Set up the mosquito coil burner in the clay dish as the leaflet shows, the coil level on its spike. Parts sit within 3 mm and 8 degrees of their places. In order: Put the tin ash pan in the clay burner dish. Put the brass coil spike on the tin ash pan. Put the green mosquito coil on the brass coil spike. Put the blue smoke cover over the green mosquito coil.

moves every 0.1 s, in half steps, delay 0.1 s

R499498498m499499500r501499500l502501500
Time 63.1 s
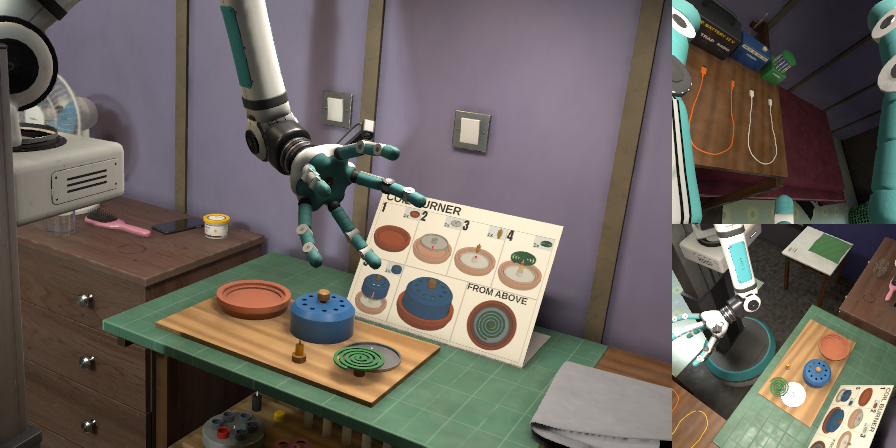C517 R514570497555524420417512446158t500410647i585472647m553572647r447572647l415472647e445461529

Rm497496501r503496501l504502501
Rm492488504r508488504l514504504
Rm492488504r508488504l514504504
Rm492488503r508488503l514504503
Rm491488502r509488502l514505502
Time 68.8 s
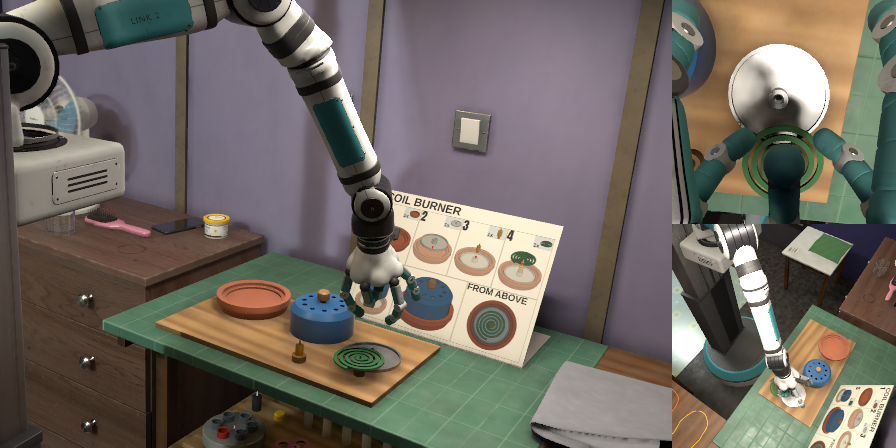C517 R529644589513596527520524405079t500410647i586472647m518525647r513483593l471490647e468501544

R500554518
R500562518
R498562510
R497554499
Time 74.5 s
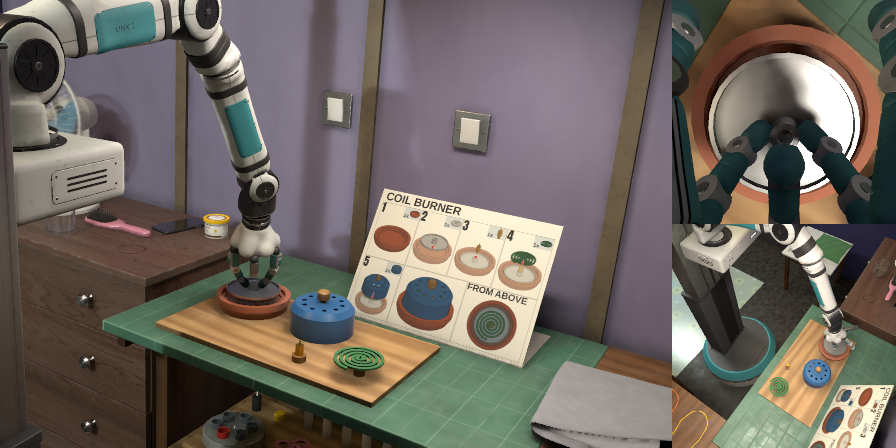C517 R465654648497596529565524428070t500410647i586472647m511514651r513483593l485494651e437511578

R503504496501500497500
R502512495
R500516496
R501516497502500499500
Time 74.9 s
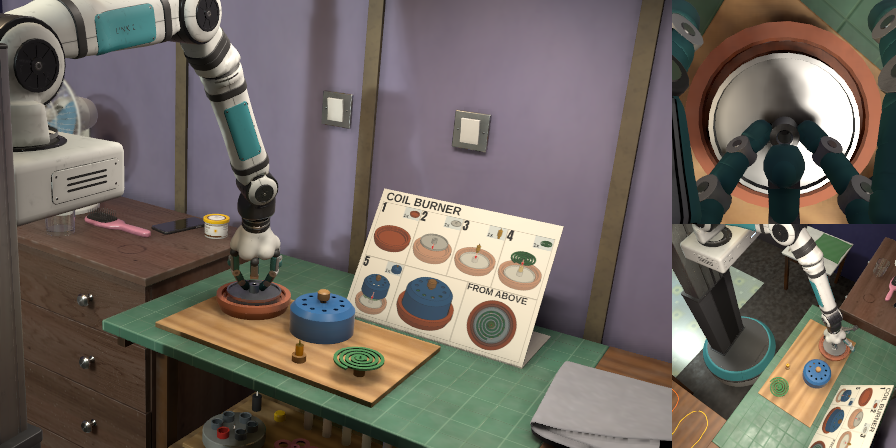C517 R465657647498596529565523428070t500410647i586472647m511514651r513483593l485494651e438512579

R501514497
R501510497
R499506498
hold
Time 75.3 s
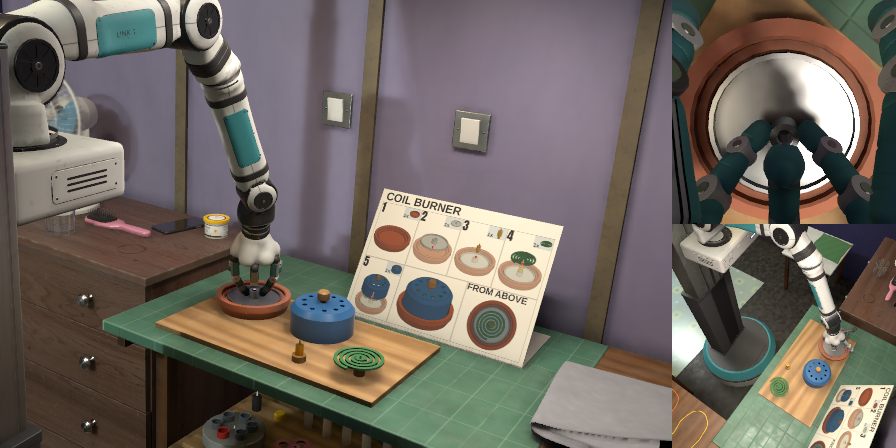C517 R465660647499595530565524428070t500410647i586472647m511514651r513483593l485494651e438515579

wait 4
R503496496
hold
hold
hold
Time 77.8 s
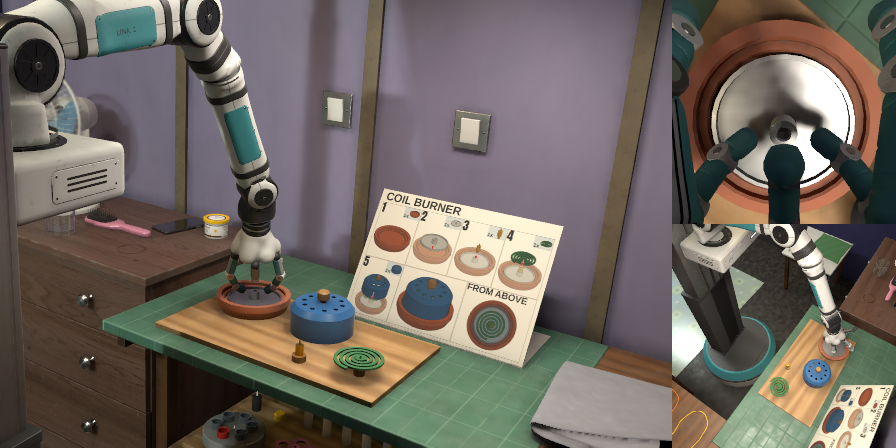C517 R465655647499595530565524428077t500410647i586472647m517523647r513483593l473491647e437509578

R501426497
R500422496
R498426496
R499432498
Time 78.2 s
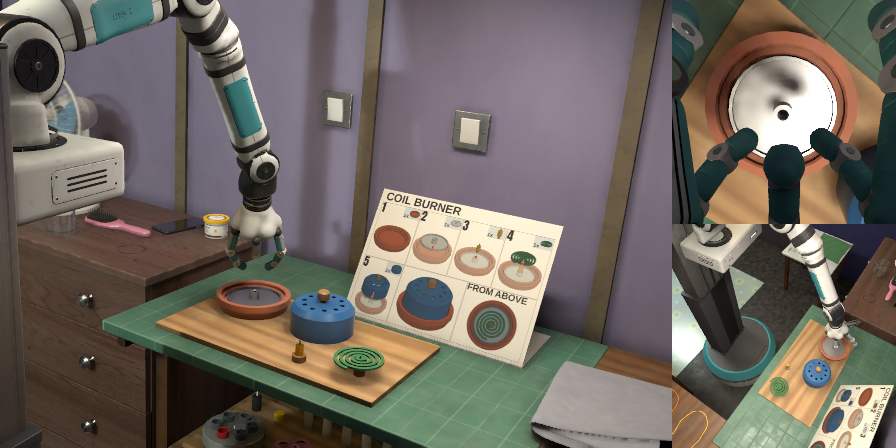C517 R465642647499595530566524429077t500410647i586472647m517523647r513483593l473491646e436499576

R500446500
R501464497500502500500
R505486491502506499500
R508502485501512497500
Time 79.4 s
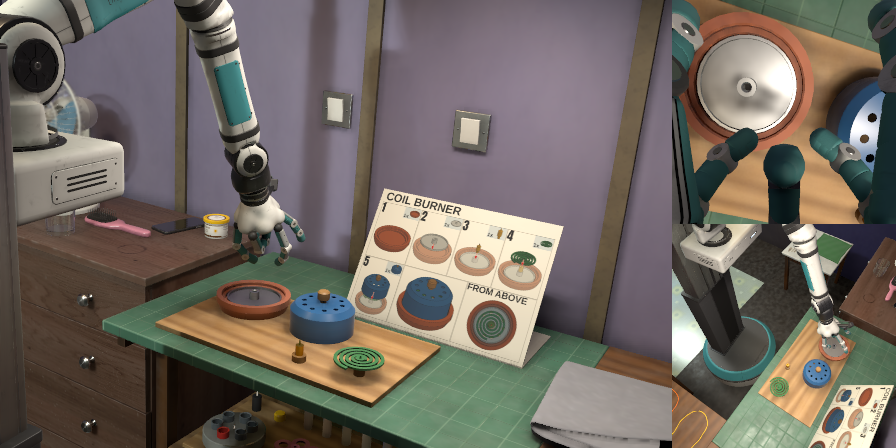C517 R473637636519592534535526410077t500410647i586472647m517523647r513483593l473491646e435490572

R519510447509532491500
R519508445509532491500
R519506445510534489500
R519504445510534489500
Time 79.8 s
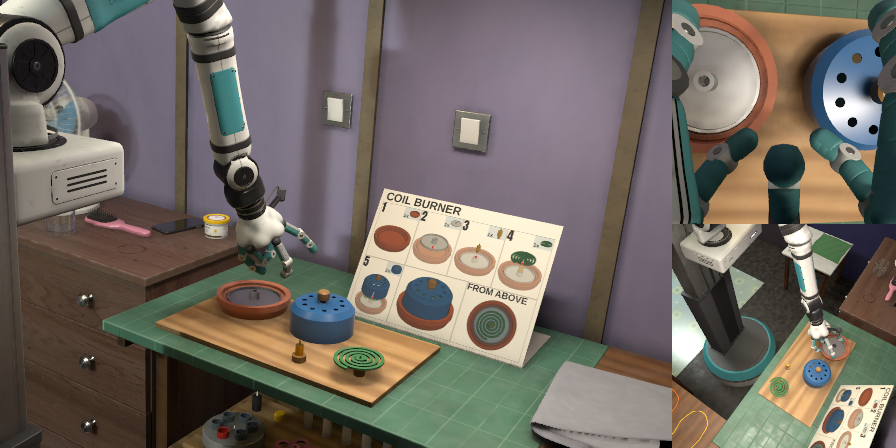C517 R478639626532589533514530406077t500410647i586472647m517523647r513483593l473491646e436490571

R518500443510532489500
R517498441512530488500
R515494438514530487500
R514490436514532487500
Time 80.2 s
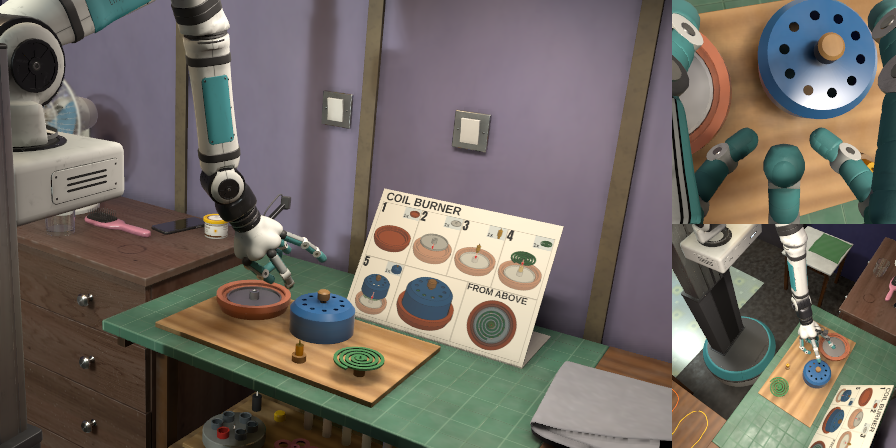C517 R482640614547583531494538408077t500410647i586472647m517523647r513483593l473491646e437490571

R512486435514530487500
R512484435515528484500
R511480433515528484500
R508476432515528484500
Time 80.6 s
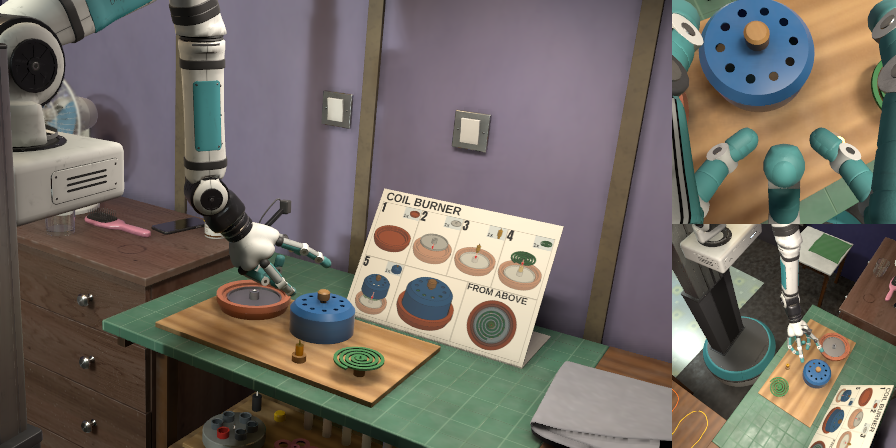C517 R485637599563573527478550417077t500410647i586472647m517523647r513483593l473491646e438490570

R505474436517526483500
R504474443515522484500
R504480456510516489500
R502488471507510492500
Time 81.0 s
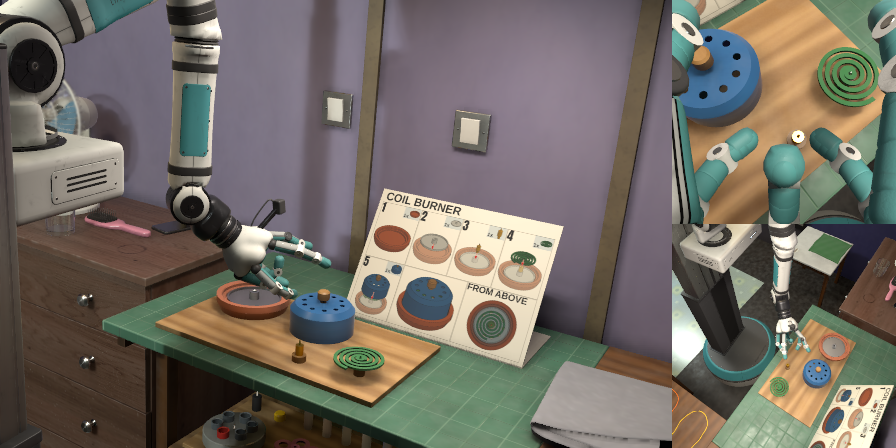C517 R487632587573564523470561427077t500410647i586472647m517523647r513483593l473491646e439490569

R500508482
R501530493
R501550497
R499564498
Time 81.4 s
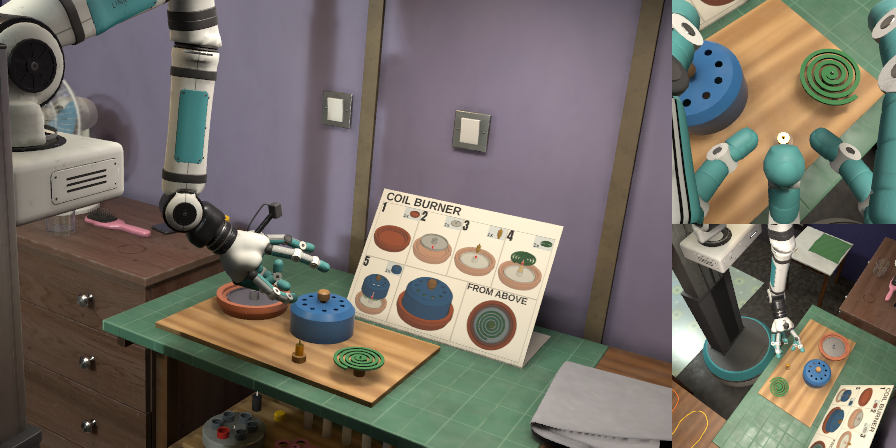C517 R487634583577561522469564430077t500410647i586472647m517523647r513483593l473491646e441496571

R499570498
R499566498
R499550498
R498534496
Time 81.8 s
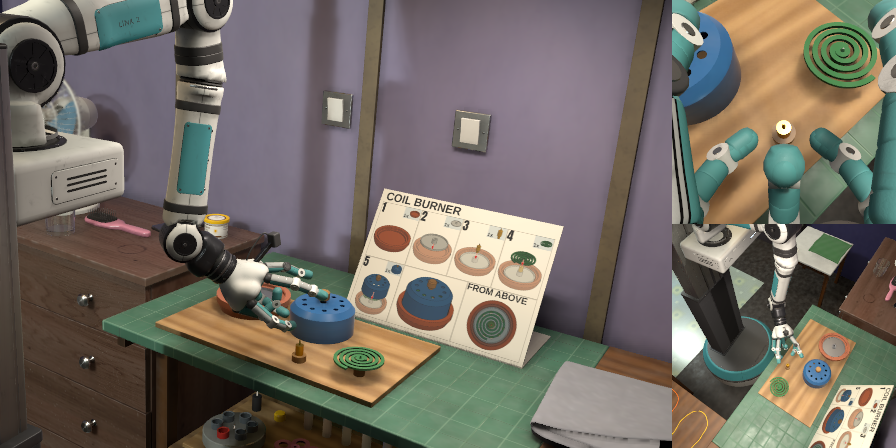C517 R487647583577560522469564430077t500410647i586472647m517523647r513483593l473491646e443508574

R499516498
hold
hold
hold
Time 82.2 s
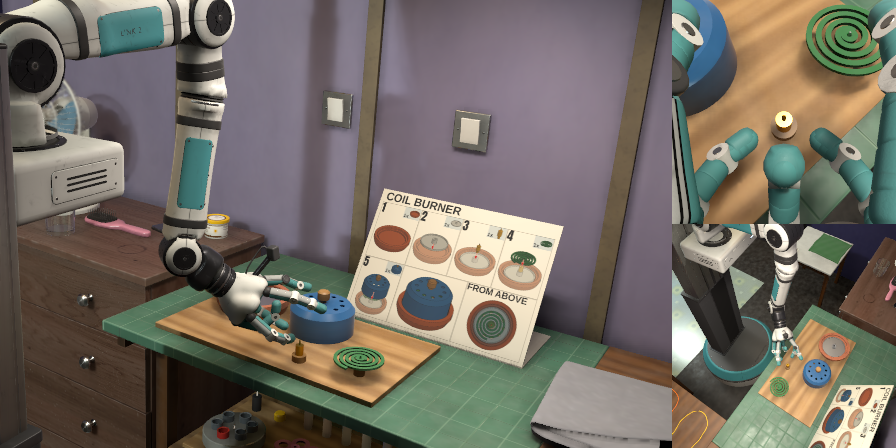C517 R487652583577561522469564430077t500410647i586472647m517523647r513483593l473491646e443513575

R509514500502502499500
R517528503
R520536504
R519532502
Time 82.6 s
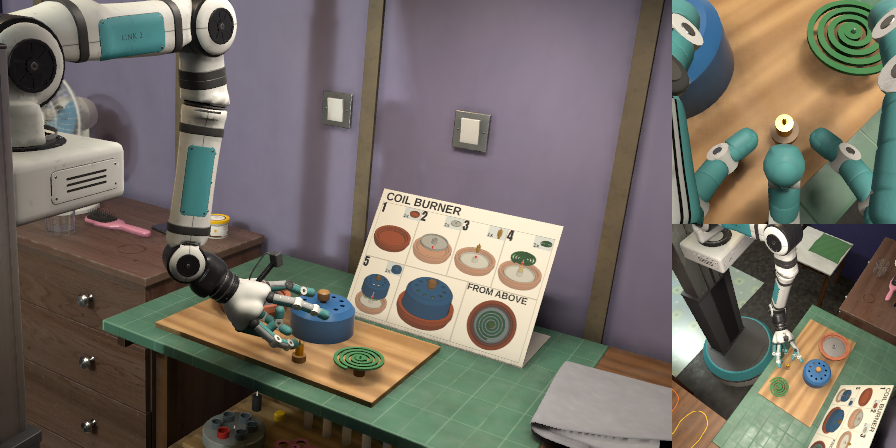C517 R490656584577560521469565431077t500410647i586472647m517523647r513483593l473491646e444516575

R514528502
R510520502
R506510499
hold
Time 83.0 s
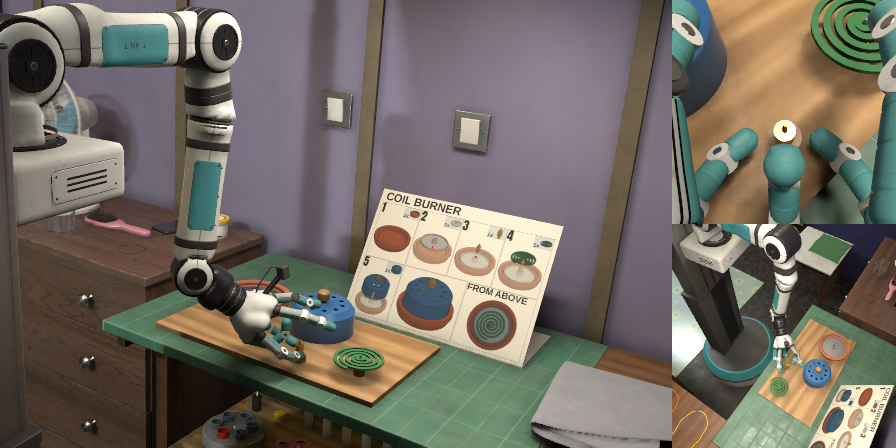C517 R492662585577560521469565431077t500410647i586472647m517523647r513483593l473491646e446522574

hold
hold
R499500498m497496501l504501501
hold
Rl504501500
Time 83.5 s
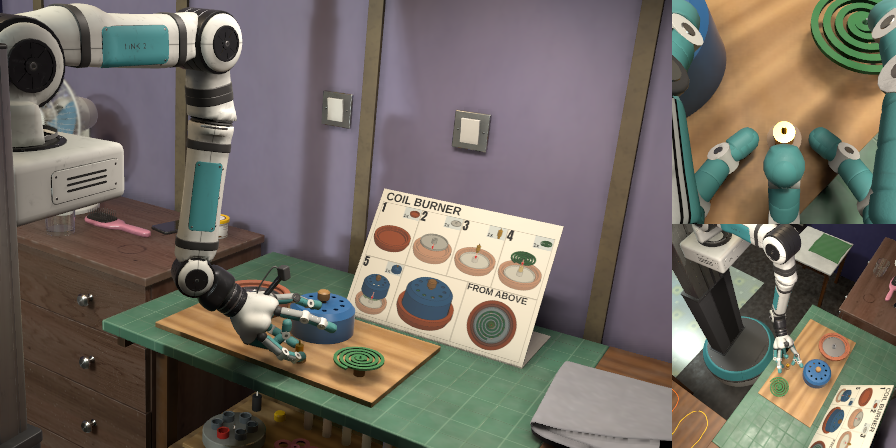C517 R493662585577560521469565431076t500410647i586472647m516522647r513483593l474492647e447523574

Rm497496500l504501500
Rm497496500l504501500
Rl504502500
Rm497496500l504502500
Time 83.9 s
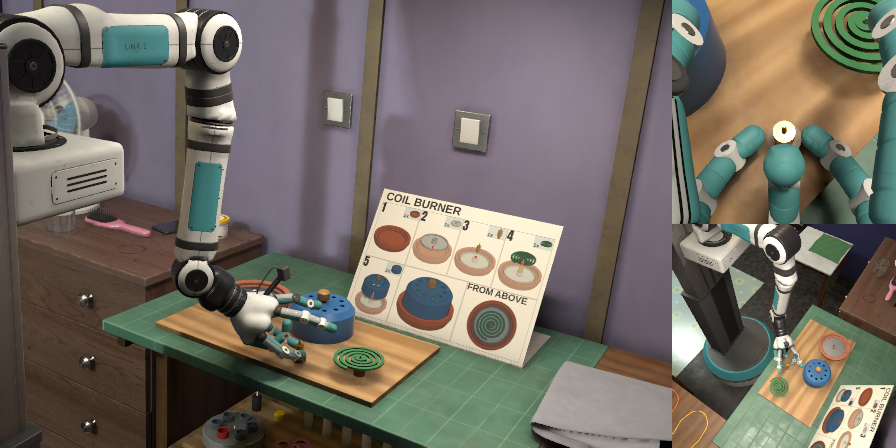C517 R493662585577560521469565431072t500410647i586472647m512517648r513483593l479493647e447523574

Rm497496500l504502500
Rm497496500l504501500
Rm497495498l504501500
Rm496494497l505501499
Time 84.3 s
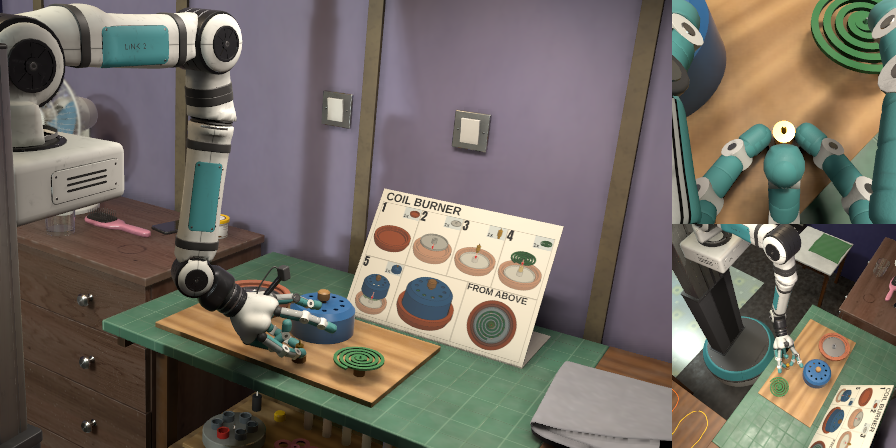C517 R493662585577560521469565431069t500410647i586472647m509513648r513483593l483495648e447523574

Rm496494497l506502499
R499496498m496495498
R499484498l506503498
R500472500l507503497
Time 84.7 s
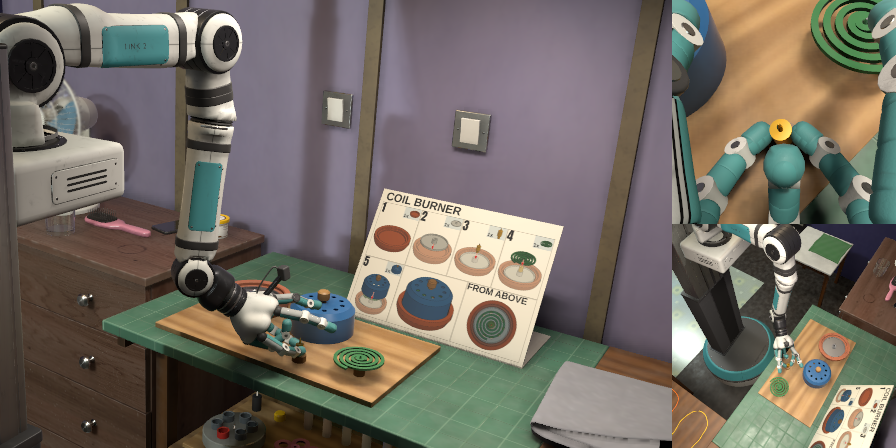C517 R492661585577560521469565431067t500410647i586472647m508510647r513483593l485494649e447522574

R500464504
R495458513m495495497
R486452531500496500500l505503497
R475452551500492500500
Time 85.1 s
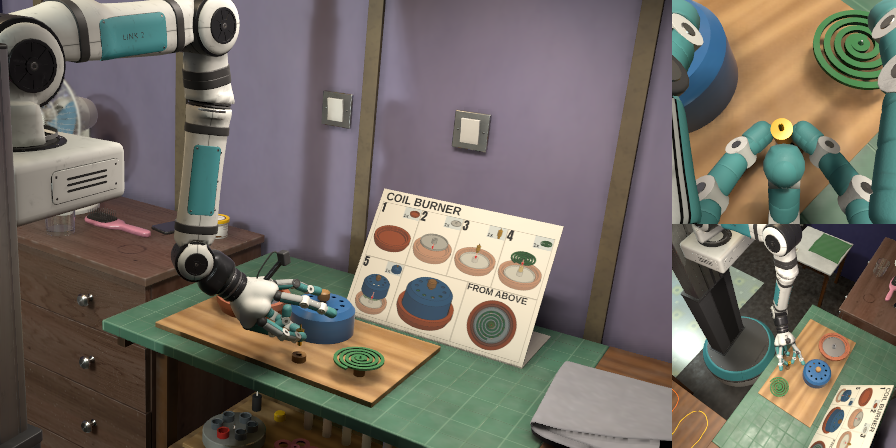C517 R492654587577560522469565430067t500410647i586472647m508510648r513483593l486494649e445516574

R465464572500486500500
R459480587500482500500
R456492595500480500500
R456496595502478499500
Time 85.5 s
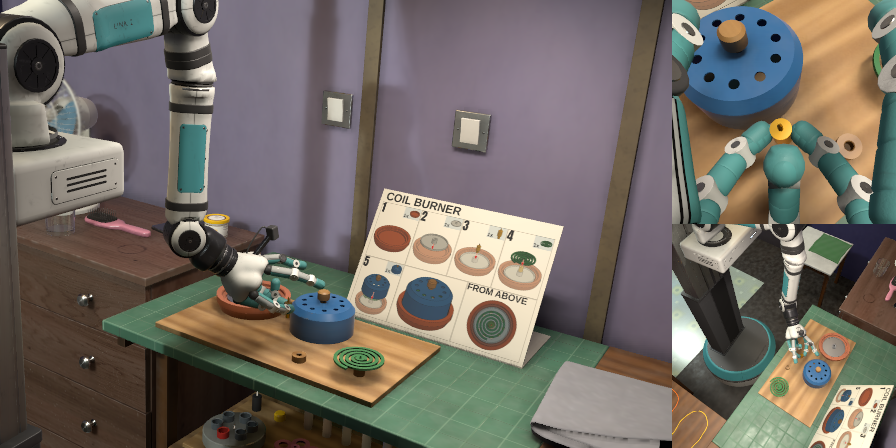C517 R484648604574560530477565427067t500410647i586472647m508510648r513483593l485494649e436508579

R455498594503476501500
R457498593501476502500
R458498595500476500500
R457498593500478500500
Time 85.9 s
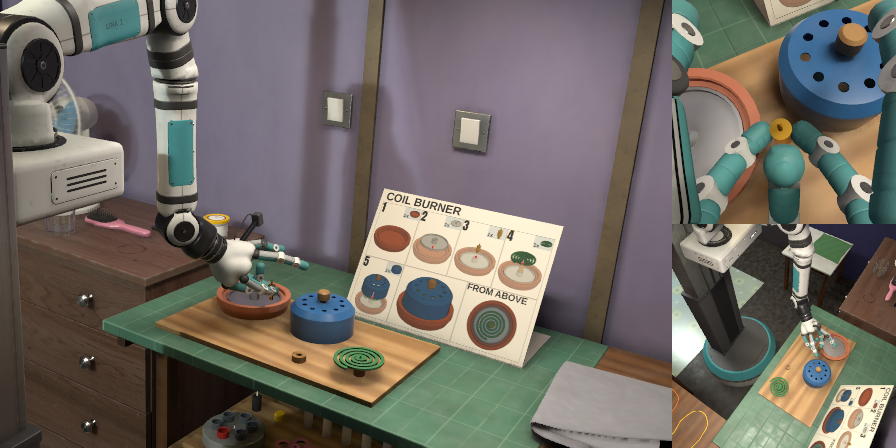C517 R475648625568560542489565425067t500410647i586472647m508510648r513483593l485494649e427509583

R460502585502480499500
R468506572503484501500
R476508553501490502500
R485508534
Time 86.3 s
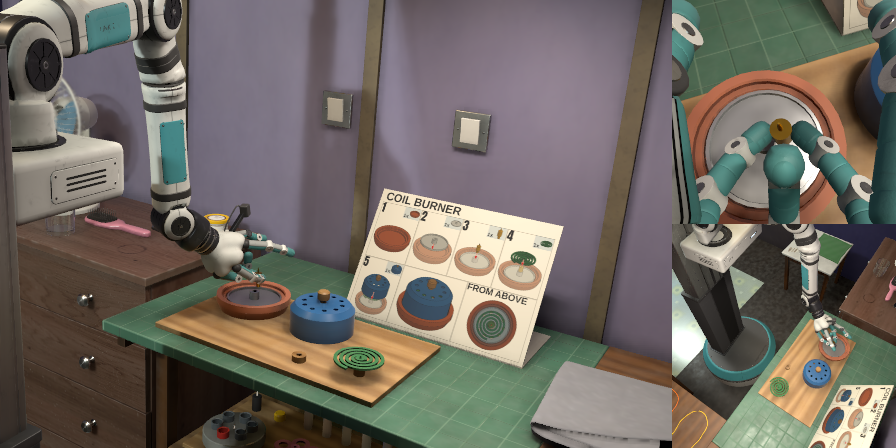C517 R466649644562560551499565424067t500410647i586472647m508510648r513483593l485494649e419513587

R492504515
R497500504
hold
hold
R503500496503500501500
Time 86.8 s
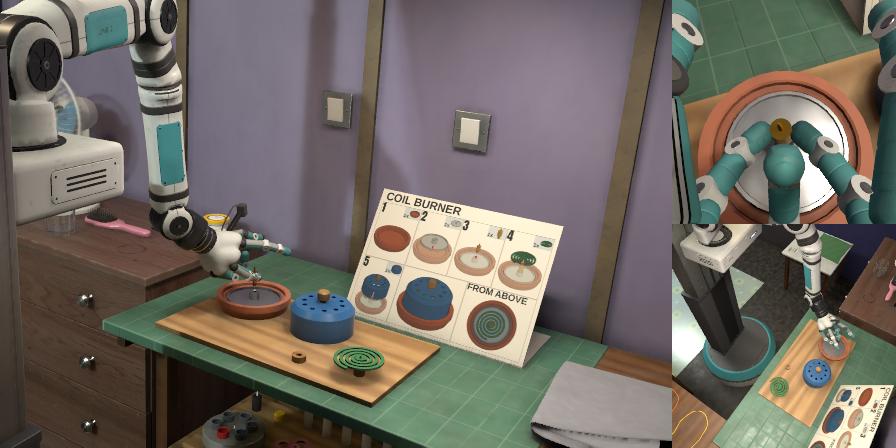C517 R465650646562560551500565424067t500410647i586472647m508510648r513483593l485494649e418514587

R502502495505500502500
R502502495508500503500
R501500493506500504500
R502500495506500504500
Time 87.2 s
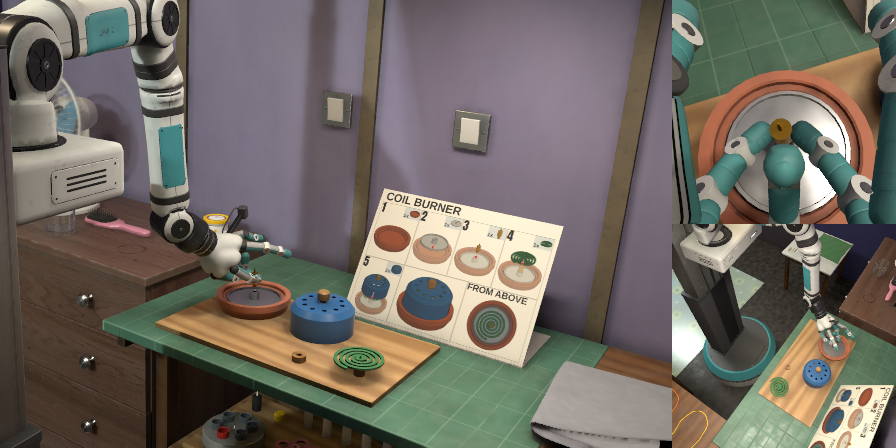C517 R465651646560559554498568427067t500410647i586472647m508510648r513483593l485494649e419515587

R502502495506500504500
R502508495505500502500
R503512496504500500500
R501514497
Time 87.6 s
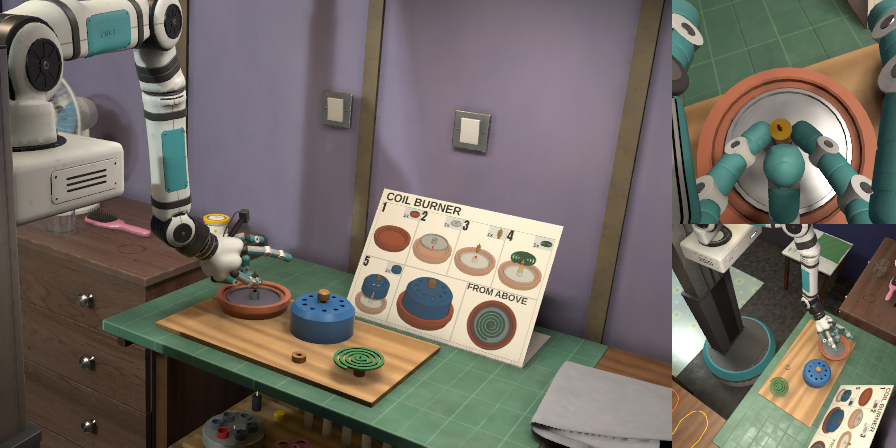C517 R465653645560558556497571429067t500410647i586472647m508510648r513483593l485494649e421517587

R500514496
R501512497
R502512499
hold
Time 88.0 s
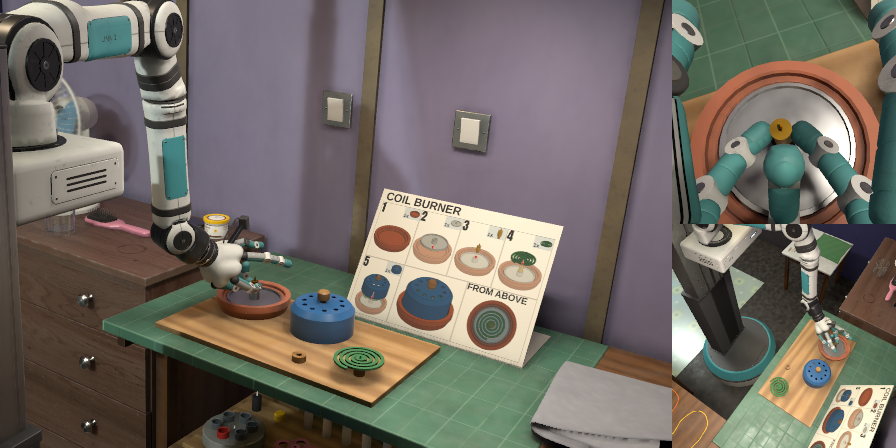C517 R465655645560558556497571430067t500410647i586472647m508510648r513483593l485494649e421520587

hold
hold
Rm503504500l496499500
hold
Rl496499500
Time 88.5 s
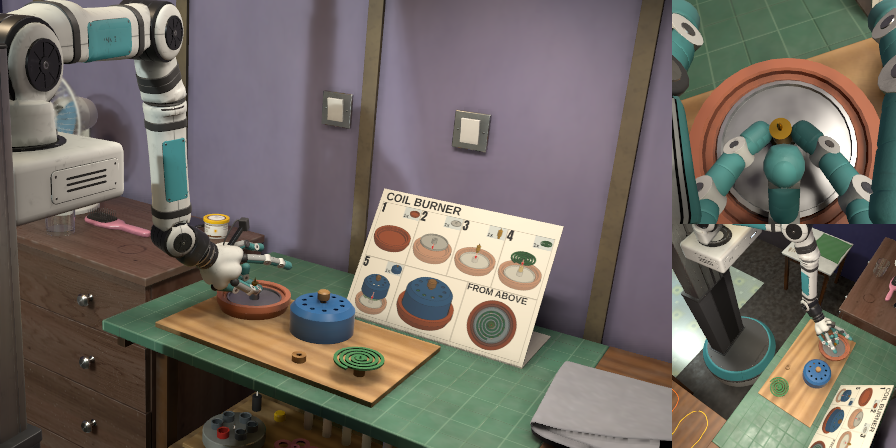C517 R465656645560558556497571430068t500410647i586472647m510511647r513483593l483493648e421521587

Rm502504500l495499500
Rm502504500
Rm502504500l496499500
Rm502504500l496499500
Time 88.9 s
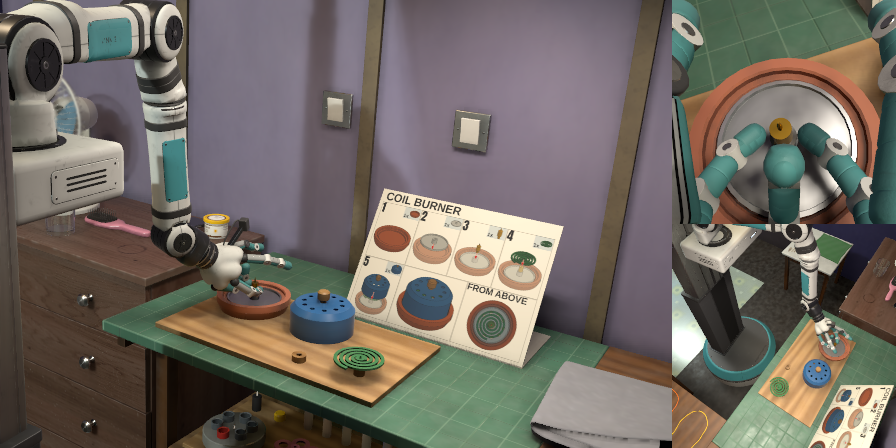C517 R465656645560558556497571430071t500410647i586472647m512515647r513483593l479492648e421521587

Rm502504500l496499500
Rm503505500l495499500
Rm503505501l495499500
Rm504506501l494499500
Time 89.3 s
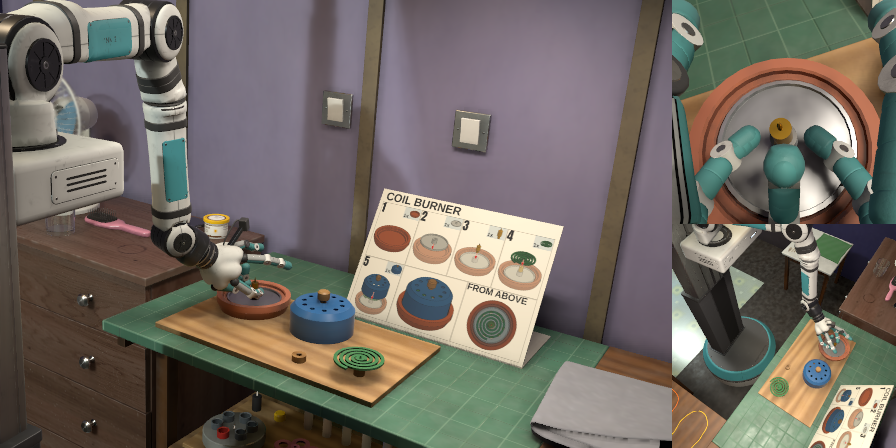C517 R465656645560558556497571430075t500410647i586472647m515521647r513483593l473491648e421521587

Rm504506501l494498501
R501496497m506508501l491497501
R498482496m506508501l491497501
R498462496m506508501l491497501
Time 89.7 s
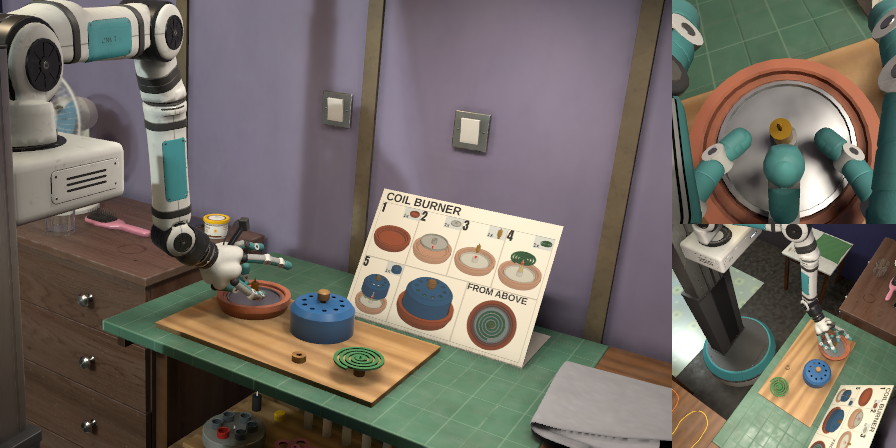C517 R465655645560558556497571430082t500410647i586472647m521529649r513483593l464488649e421519587

R497436493m506508501l491497500
R497420488m506508500l491497500
R509416472500506500500m506508500l491497500
R525422453498512501500m506508500l491497500
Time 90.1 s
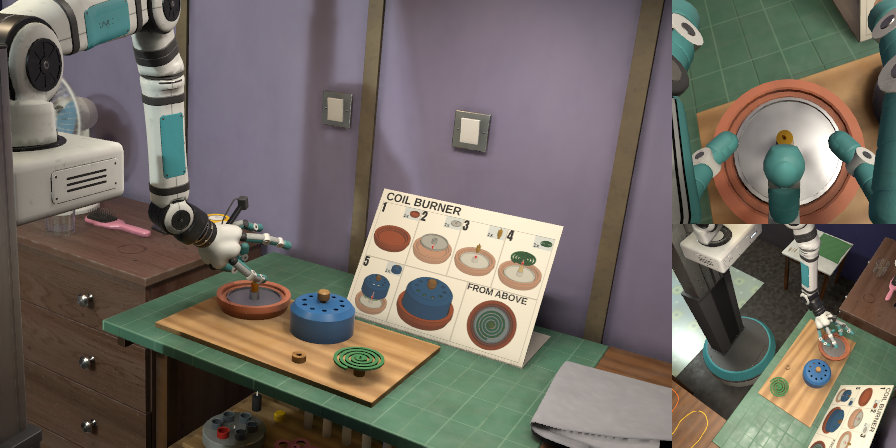C517 R464642643560558556497571430089t500410647i586472647m527537649r513483593l455485649e420509586

R543440436497516499500m506508499l491497499
R557462423497520499500m506508499l491497499
R563482418497520499500m506508499l491497499
R565490417496518497500m506508499l491497499
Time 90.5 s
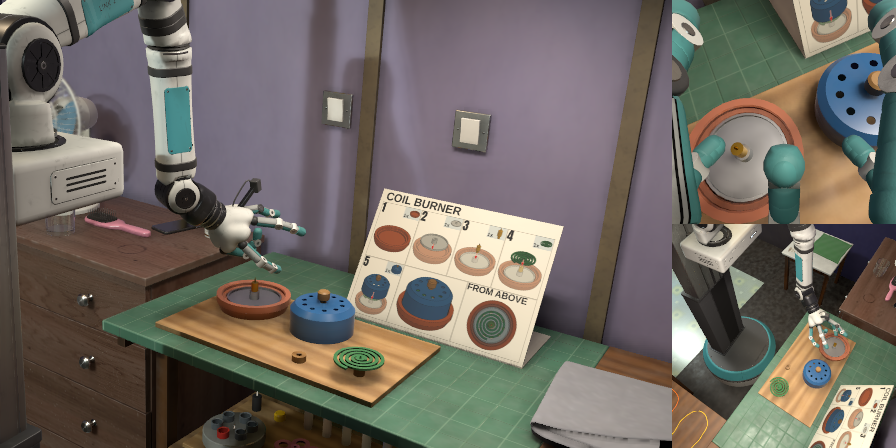C517 R474631629566558547488570429097t500410647i586472647m534547649r513483593l445482649e424496580

R564496415496520497500m506508498l491497498
R565498417497520499500m504506498l493498498
R567498416497522499500
R567498416496522497500
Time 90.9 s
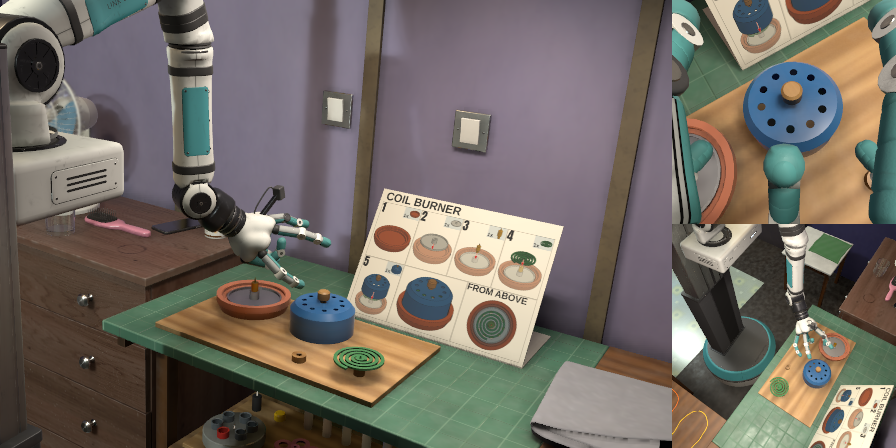C517 R488631612572559536479568430104t500410647i586472647m540555647r513483593l435479647e433493575

R565500417496520497500
R565502417496520497500
R565506417496522497500
R561516418497522499500
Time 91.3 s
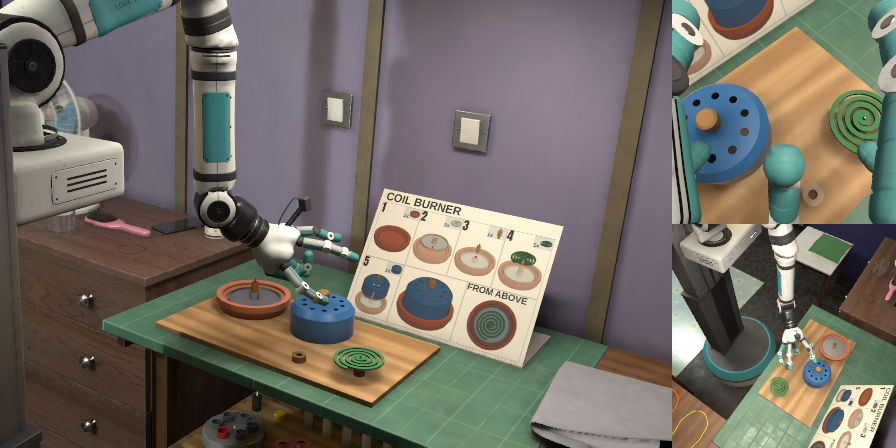C517 R502631594578558523470567432104t500410647i586472647m541556646r513483593l434478647e443493568

R557530427497520499500
R549542435497516499500
R540552448497510499500
R528556461
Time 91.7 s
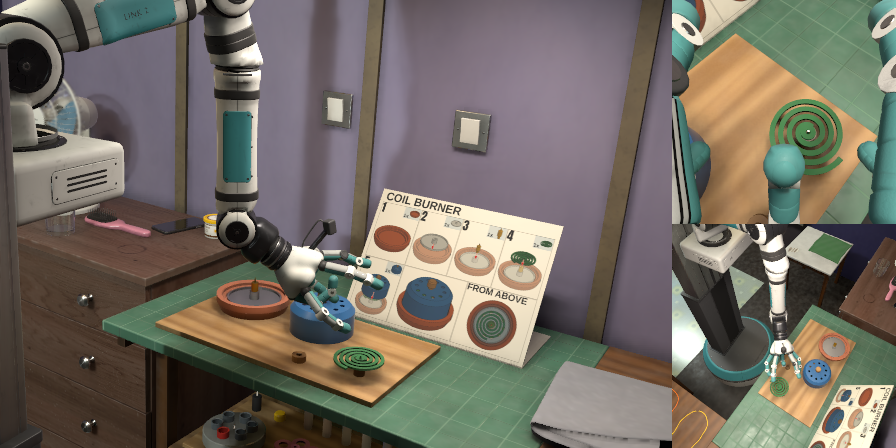C517 R514639579580558512461566436104t500410647i586472647m541556646r513483593l434478647e453500563

R517550475
R508536485
R504516494
R498504496
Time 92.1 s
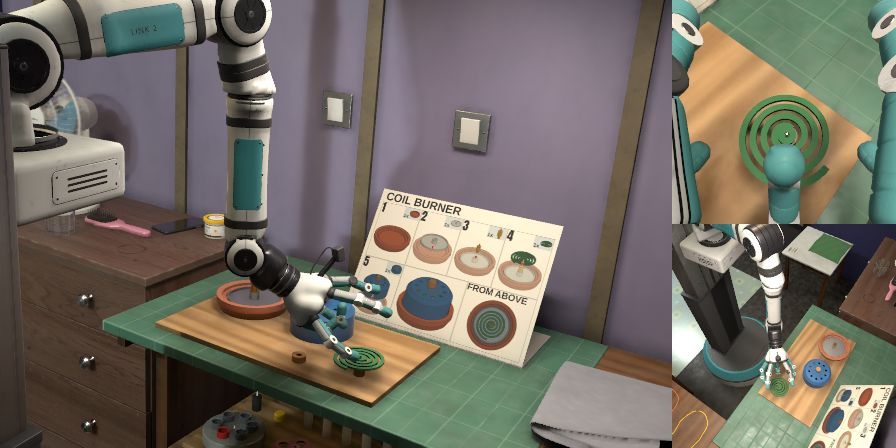C517 R518648574581558511461566436104t500410647i586472647m541556646r513483593l434479647e459511560

hold
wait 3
R507512501
R516526501
R521534501
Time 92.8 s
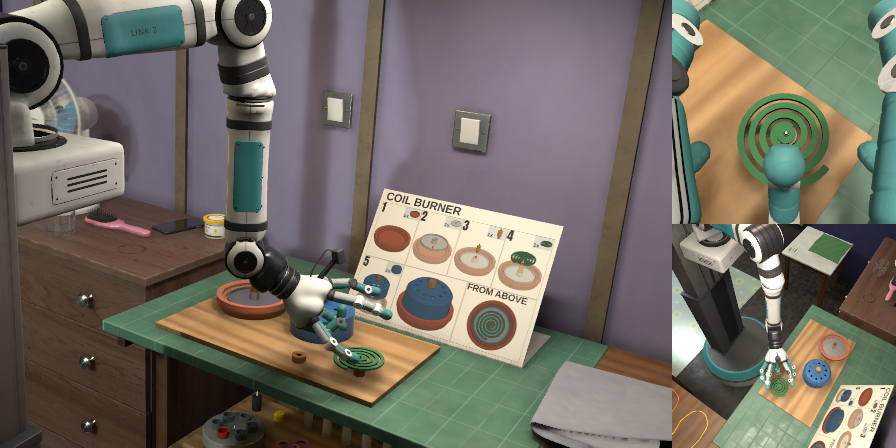C517 R518649574581558511461566436104t500410647i586472647m541556646r513483593l434479647e460512560

R519532502
R513526500
R509518500
R504508500
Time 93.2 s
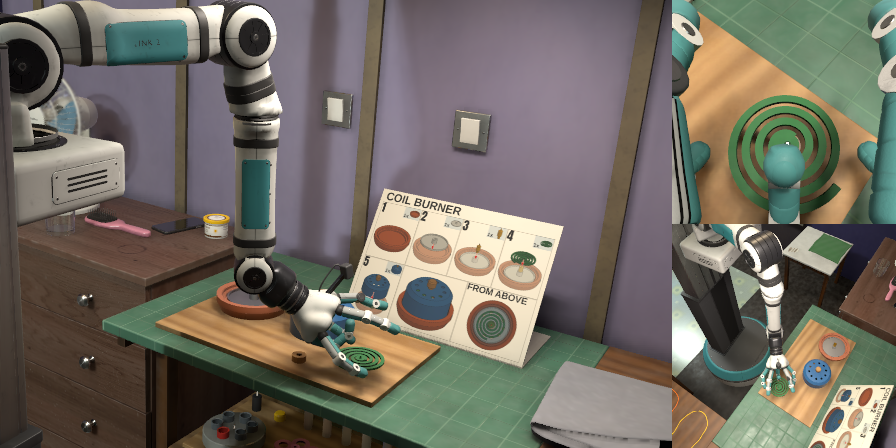C517 R523656575581558511461566436104t500410647i586472647m541556646r513483593l434479647e462519560

R502502499
hold
hold
Rm496495500l506502500
hold
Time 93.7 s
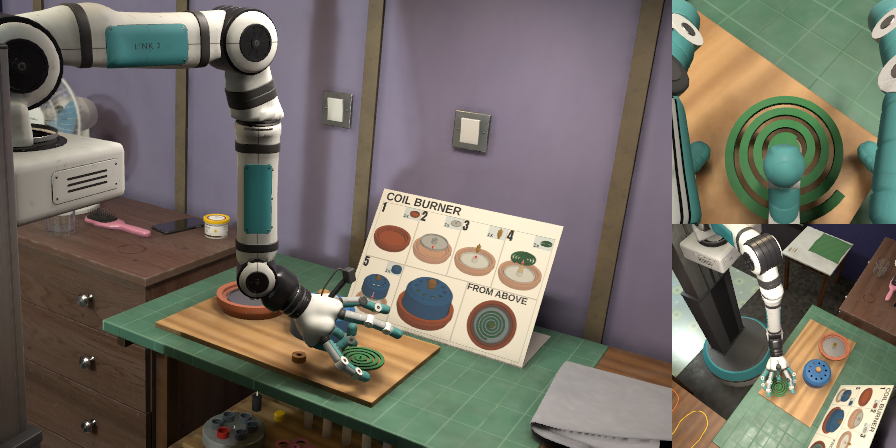C517 R523658575581558511461566436104t500410647i586472647m540555646r513483593l435479646e462520559

Rm496495500l506502500
Rm496495500l506502500
Rm496495500l506502500
Rm496495500l506502500
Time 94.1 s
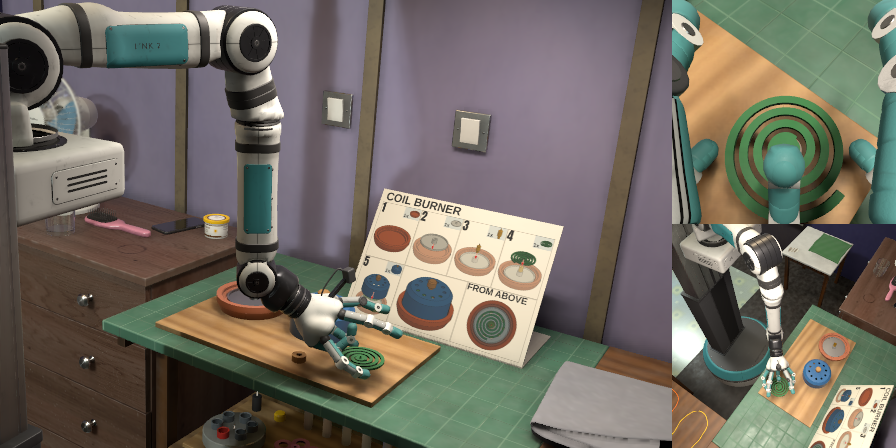C517 R523658575581558511461566436099t500410647i586472647m536549646r513483593l442481646e462520559

Rm497495500l506502500
Rm497496500l505502500
Rm497496500l505502500
Rm497496500l504501500
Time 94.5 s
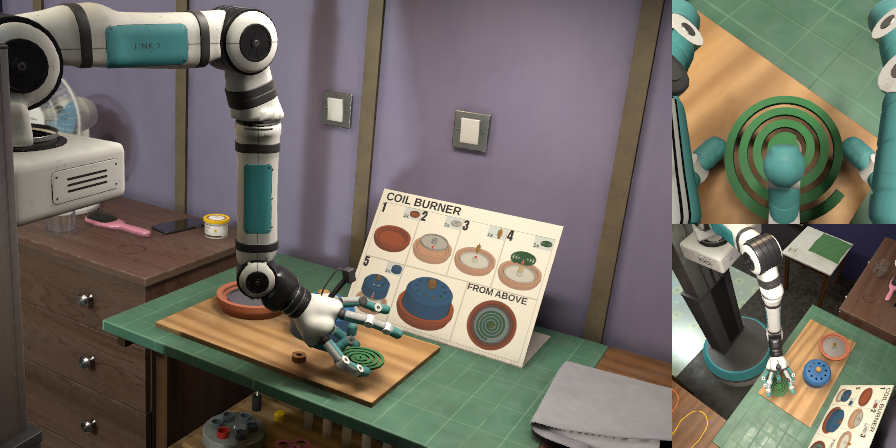C517 R523658575581558511461566436095t500410647i586472647m532544646r513483593l448483646e462520559

Rl505502500
hold
R499496498l504502500
R499486498
